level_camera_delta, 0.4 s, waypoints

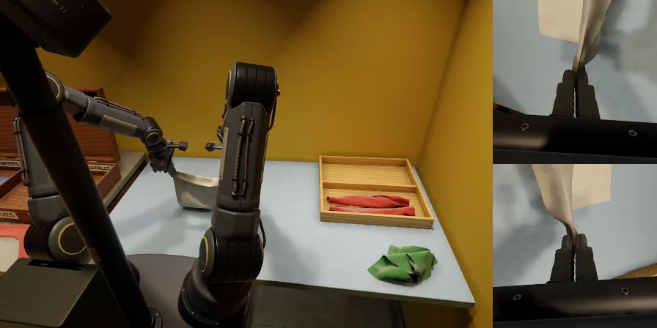R -59 647 894, 6 93 35, 16 -35 92, 2. L -315 648 939, 6 93 35, -16 36 -92, 2. Base. Camera 1634, -4 56 83, 100 7 0

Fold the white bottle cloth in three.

R494539464499499500498 L494539463498499501498 B500500500
